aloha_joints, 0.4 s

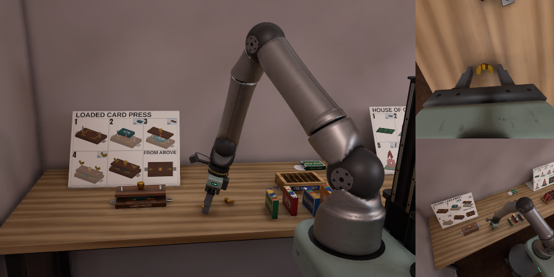R joints 56 40 -6 117 53 20 -98, 309 -405 776, 26 -5 -96, -21 -98 0, 56. Torso joints 494. Base. Camera 451 680 1334, -12 -95 -28, -99 12 1
[0.984, 0.706, -0.109, 2.048, 0.922, 0.343, -1.718, 0.51, 0.494, 0.000, 0.000, 0.000]

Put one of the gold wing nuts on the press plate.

[0.988, 0.710, -0.104, 2.047, 0.924, 0.339, -1.722, 0.51, 0.494, 0.000, 0.000, 0.000]
